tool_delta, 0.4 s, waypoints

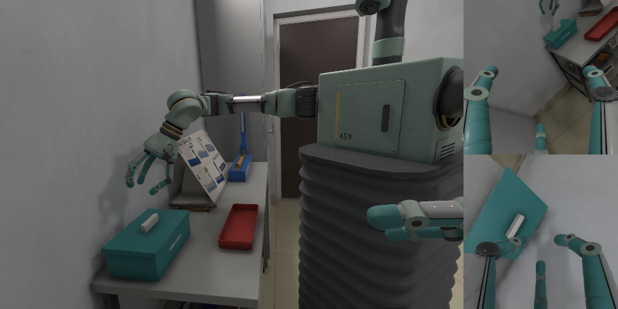R -256 213 591, -54 82 -19, -84 -52 13, 52, tips 0 -34 147, 29 17 147, -30 17 147. L 159 167 182, -83 43 36, 45 10 89, 142, tips 0 82 147, 71 -41 147, -71 -41 147. Base. Camera 1279, -1 24 97, 100 6 0

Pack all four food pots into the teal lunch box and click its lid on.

R503504491488507499499i500501500m500500500 L500500500 B500500500
